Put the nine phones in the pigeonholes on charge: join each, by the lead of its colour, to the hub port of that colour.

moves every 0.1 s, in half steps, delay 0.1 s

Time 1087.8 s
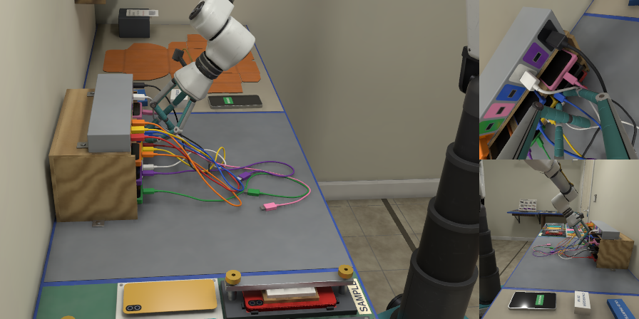C530 R454661555435576498574564522047t500553654i515508699m483510699e525557627

hold
R500500500
hold
hold
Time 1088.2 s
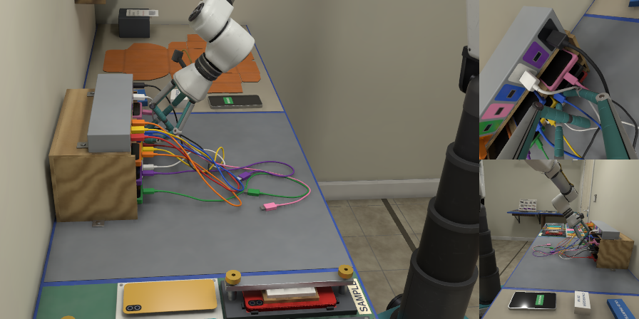C530 R454662555435576499574564523047t500553654i515508699m483510699e525557627

hold
Ri478488491m521488492
Rm522487491
Ri478489490m522489490
Ri476495490m524492491
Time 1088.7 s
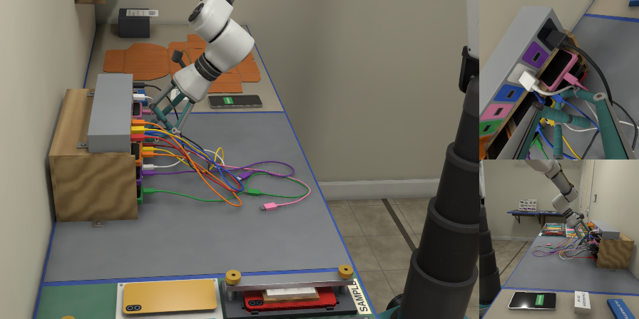C530 R454662555435576499574564523039t500553654i511501696m486505697e525557627

Ri477499492m523492491
Ri479503493
Ri481504494m522490490
hold
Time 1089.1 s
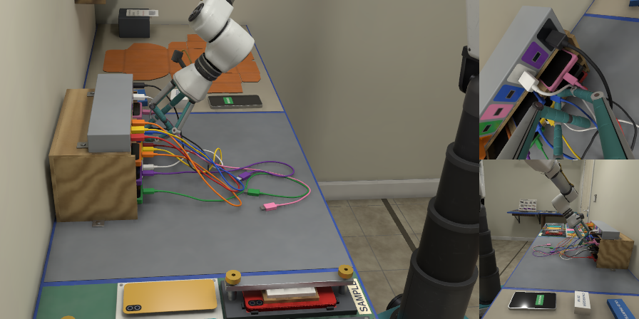C530 R454662555435576499574564523038t500553654i509496695m486505697e525557627

hold
R504496499
R508496499
R512496500
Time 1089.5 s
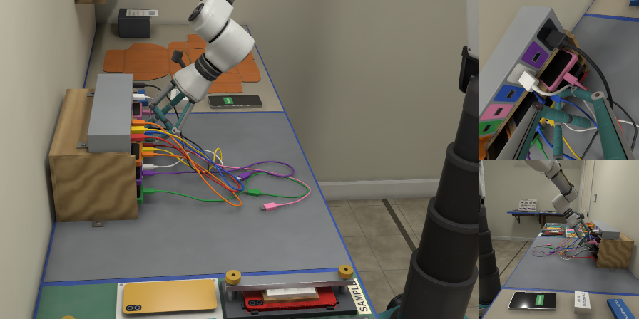C530 R454662555435576499574564523038t500553654i509497695m486505697e525557627

R516496502500502500500
R523494503
R525492504500504500500
R529490504500504500500
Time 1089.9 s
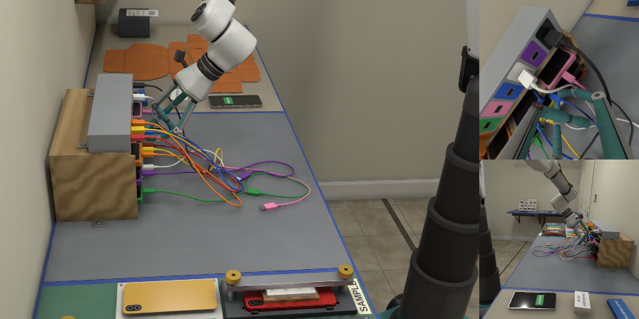C530 R456662555435576499574564522038t500553654i509497695m486503697e525557627

R531486504500506500500
R531476502500508500500
R528466498498512500500
R523456495498514500500
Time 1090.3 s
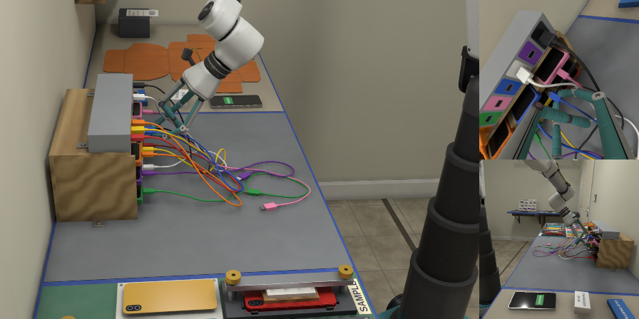C530 R460660556435576501574564520038t500553654i510498695m485501697e526557629

R521450493498516500500e498484498
R517446491498518500500e495482491
R514444488498520500500
R508444483498524500500
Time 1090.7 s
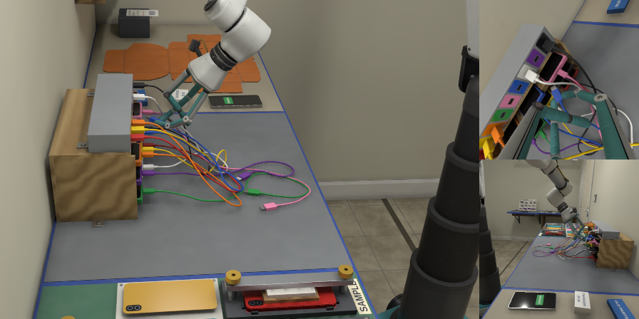C530 R462654556435576505576564514038t500553654i508509697m491492693e525555629

R503444479498528502500
R499446480498528502500i493492496m502507502
R499452482498526502500i491495495m503503499
R500460484498522502500i488495493
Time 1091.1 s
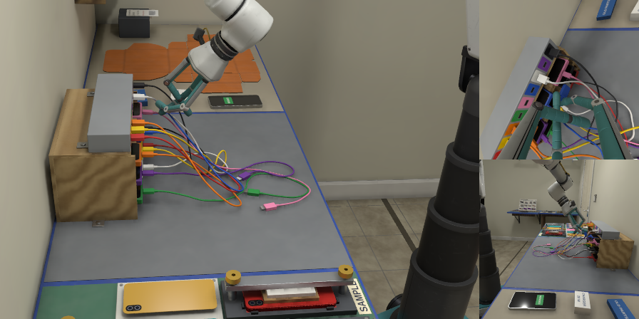C530 R463646554436576512576565503036t500553654i494506691m507490686e523553624

R498468488500516502500i488495493
R501478492500512502500i486494492
R501484494i486494491
hold
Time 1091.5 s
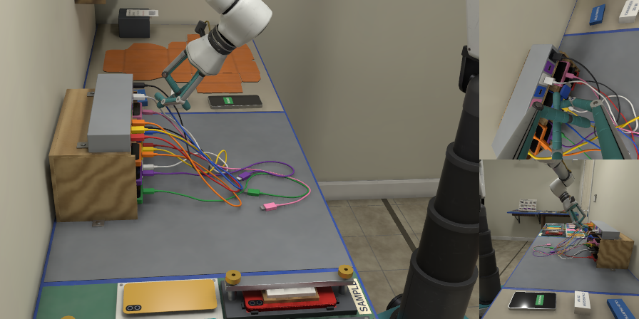C530 R462641552437575518576565495040t500553654i486505688m506490686e522552620

R502492498
hold
hold
R504498499
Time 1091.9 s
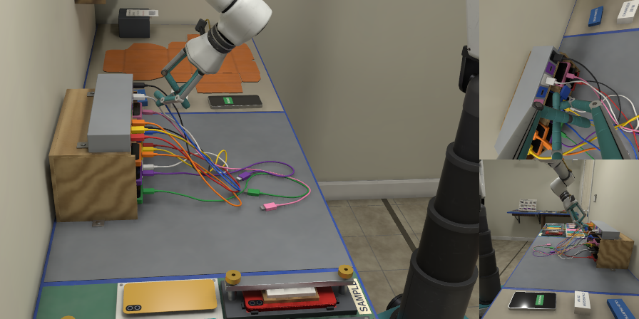C530 R462640552437575519575565494040t500553654i485505687m506490686e521552620

R506496499
R510494499
R516490496498500498500
R521484493
R529480490495500497500
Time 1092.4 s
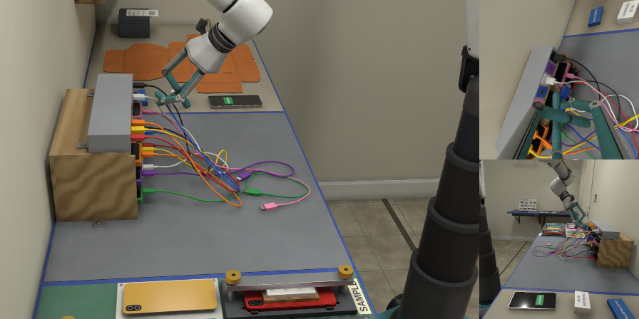C530 R463640552437575519575565494040t500553654i485505687m506490686e521552620

R538476486495500497500
R544472483495500497500
R549468479495500497500
R551468472493500495500
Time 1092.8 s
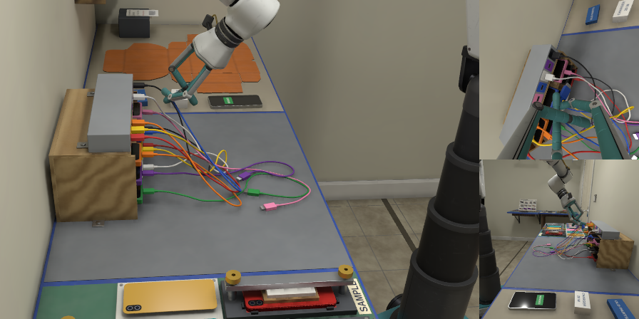C530 R467637550438576517577564492041t500553654i485505687m506490686e522551621

R551468464493498495500
R550470454493494495500
R548472444495492497500
R547474434495488497500e490490471
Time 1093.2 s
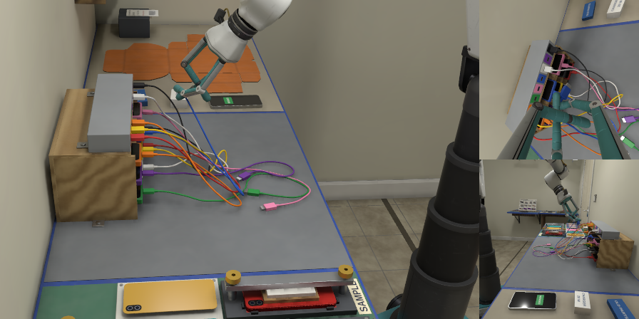C530 R475633545439578514578562491041t500553654i485505687m506490686e521550620

R544476429495488497500
R542478425495486497500
R542480425497486496500
R541480423497486496500
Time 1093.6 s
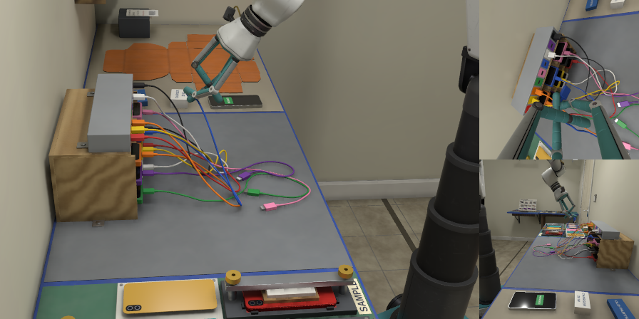C530 R482629533440580508580560495041t500553654i485505687m506490686e519548612

R541480423497486496500
R541484421495484497500
R541490421495482497500e493500454
R539500420497480496500e493498451
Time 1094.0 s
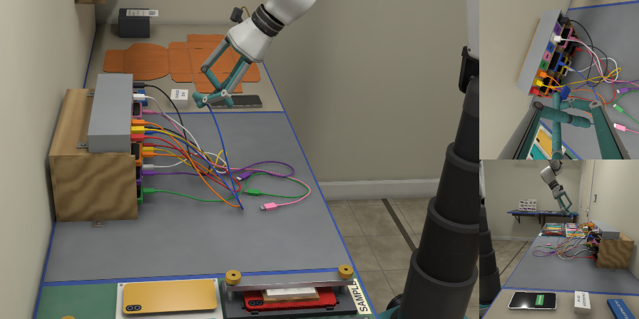C530 R486627523441581503581559499041t500553654i485505687m506490686e518548606

R537510420498478498500
R535522420498476498500
R535530420498474500500
R533536422498474500500
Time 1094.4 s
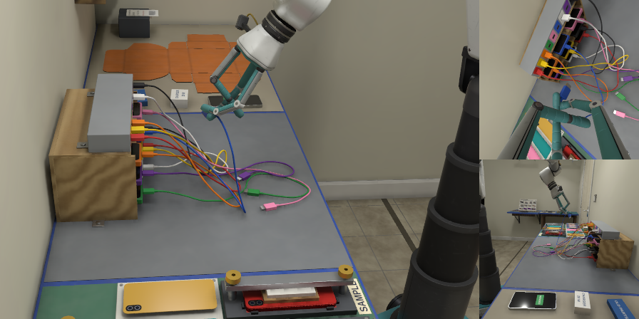C530 R492629508443582494581558509041t500553654i485505687m506490686e516549596

R531542423500474500500
R529544423500474500500
R527550425500474500500
R526556431500474500500
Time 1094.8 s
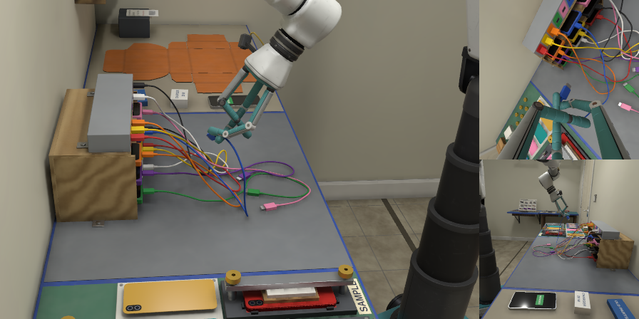C530 R496635496444582487579558519041t500553654i484505687m506490686e516553588

R522564440500476500500e505530463
R518572447498478500500
R512578458498482500500
R509584464498484500500
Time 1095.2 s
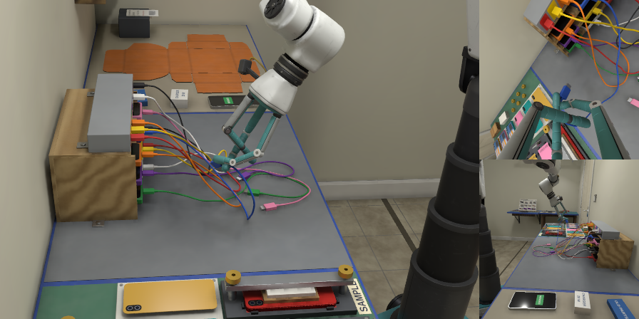C530 R499645487446582480577557529041t500553654i484505687m506490686e517558582

R506586471500486500500
R506588475500486500500
R505584477500488500500
R505580479500488500500e510540484
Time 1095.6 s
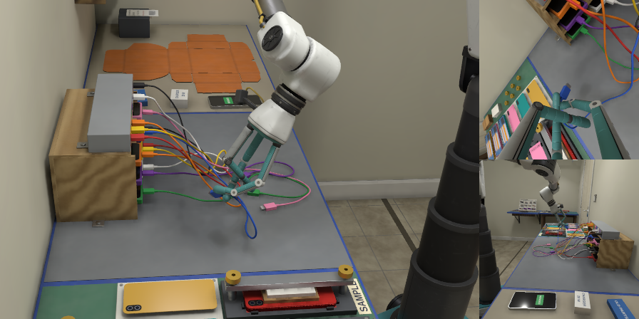C530 R500658482448582476574557534041t500553654i484505687m506490686e518566579

R503574481e510536484
R504568485500492500500e510532484
R502562488e510532486
R503554492e510530488
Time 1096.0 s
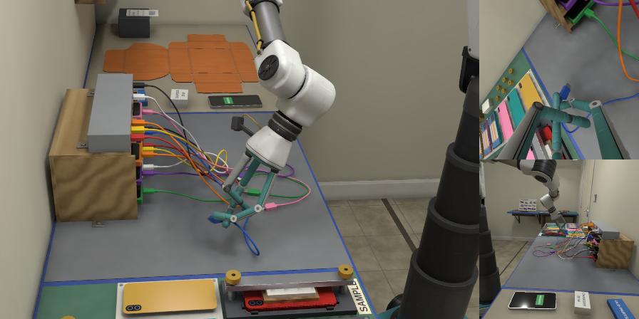C530 R500669479449582474573557538041t500553654i484505687m506490686e519570577

R501546494e509526491
R501538496
R501530496
R501522496
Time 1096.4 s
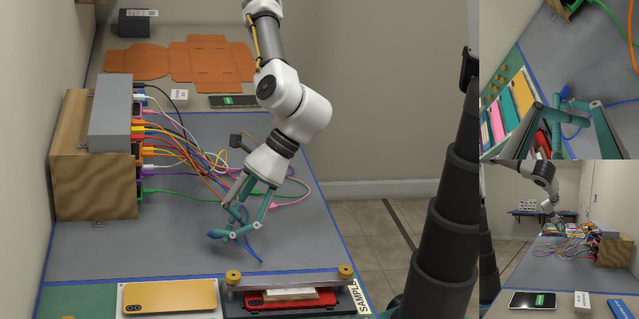C530 R500677478449582473572557539041t500553654i484505687m506490686e521574574

R502514498
R502508498
hold
hold
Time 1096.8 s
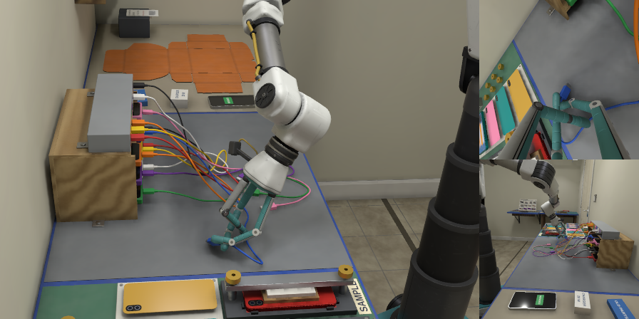C530 R499680478449582473572557539041t500553654i484505687m506490686e521576574

hold
Ri502494501m493504506
Ri527502511m479512510
hold
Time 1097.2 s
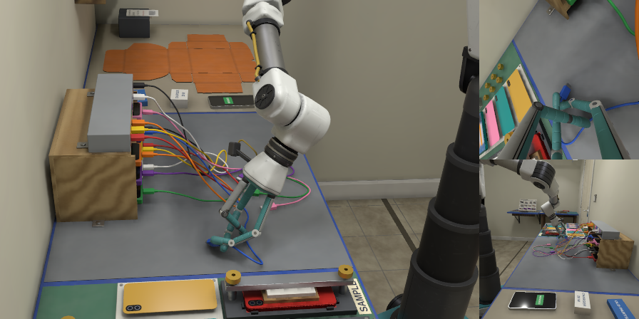C530 R499680478449582473572557539040t500553654i485504687m506490687e522576574

Ri524504508m479514508
Ri510503503m490509504
Rm497504502
Rm501501501
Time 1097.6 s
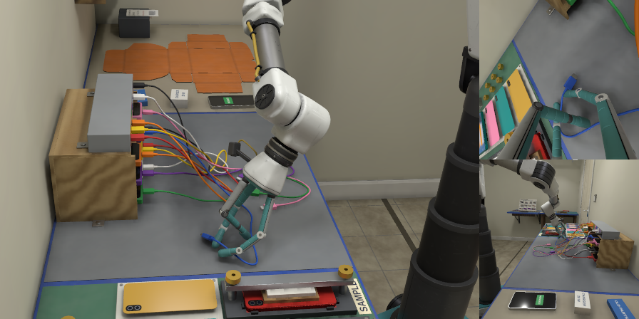C530 R499680478449582473572557539046t500553654i514508699m481505698e522576574

Rm502499500
Rm502501500
Rm502502500
Rm502502501
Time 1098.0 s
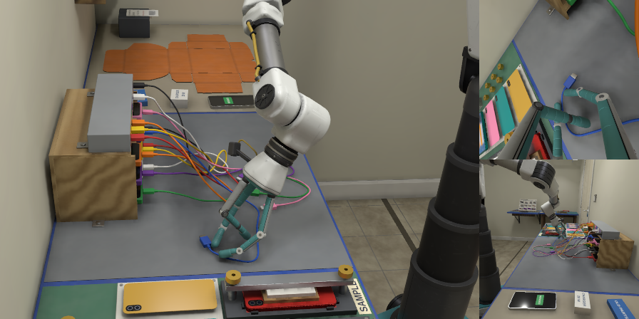C530 R499680478449582473572557539046t500553654i516509699m483508699e522576574

hold
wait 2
R504490499
R504480499
R502470500498506500500
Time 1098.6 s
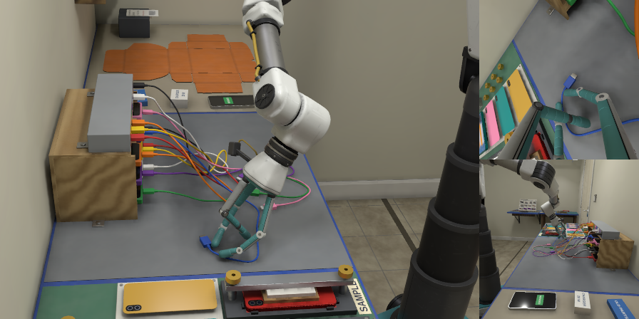C530 R499679478449582473572557539046t500553654i516509699m484508700e521576574

R502464500498516500500
R502470500500528500500
R502478500500538502500
R500488500500546502500
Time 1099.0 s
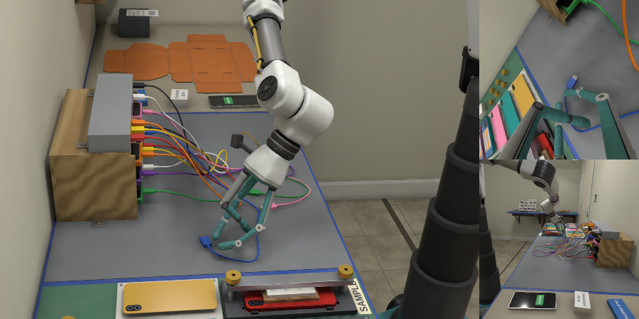C530 R499675478447582477575557532046t500553654i516509699m484508700e521575573

R498494500500550502500e517514449
R498498500500552500500
R496498501500552500500
R496500501500552500500
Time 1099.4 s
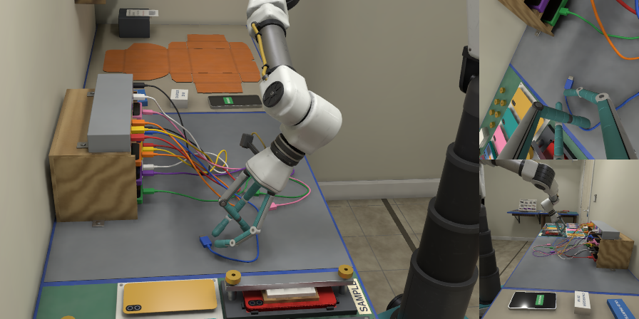C530 R498674479443582491581558512046t500553654i516509699m484508700e523577566

R496500501500550500500
R496500501500550500500
R496502501502550500500
R496502501500552500500
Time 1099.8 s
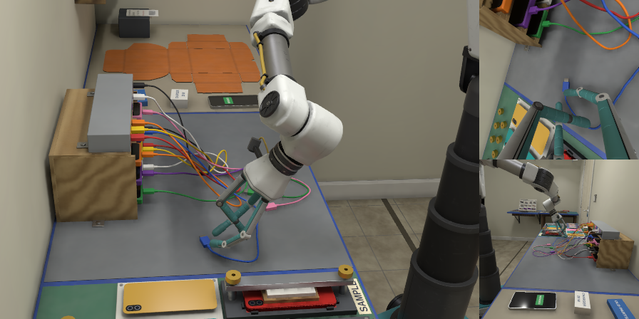C530 R497675480443582508581557488046t500553654i516509699m484508700e527580557

R496502501500552502500
R494502501500552502500
R494502501500550502500
R492500501500550500500
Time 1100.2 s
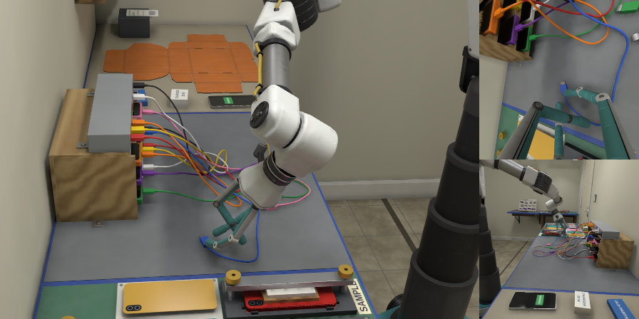C530 R496676481447582521576557469046t500553654i516509699m484508700e531582550

R494502501500550500500
R492502503500550500500
R494504503500550500500
R492504503500550500500
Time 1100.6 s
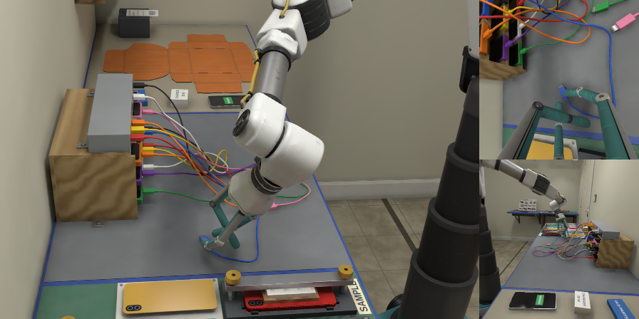C530 R495676483454582534565557451046t500553654i516509699m484508700e536584542

R492506503500550500500
R492510501500550502500
R492516501500548502500
R496520503500536502500
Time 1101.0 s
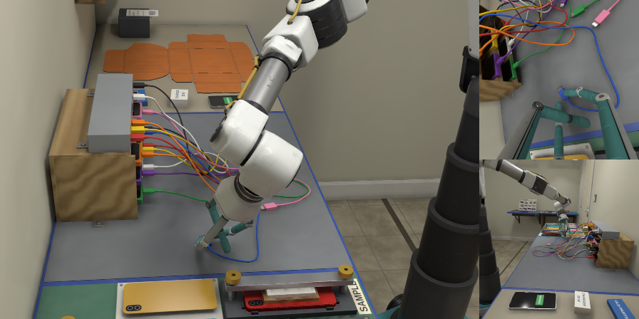C530 R494678484466582546548557434046t500553654i516509699m484508700e545583528

R499520504500524502500
R501518504498512502500
R503518506500504500500i499500500e541484462
R507516507i498502501e513502490
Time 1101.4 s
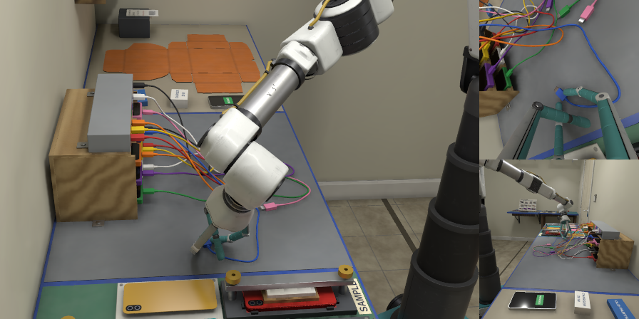C530 R493681484471582550541557429046t500553654i516508699m484508700e555580517

R507514507i499501500e494512515
Ri498504501m501503501e489518522
Ri500508501m504508501e490516518
R502506512i501513502m505513501e496512511
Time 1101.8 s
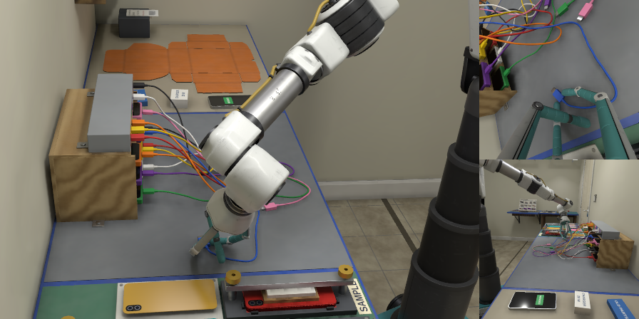C530 R494682483471582549541557429044t500553654i514505698m483505699e555582518

Ri502517503m507517502e497506507
Ri502519503m507517502
Ri502519503m507517502
R507512507
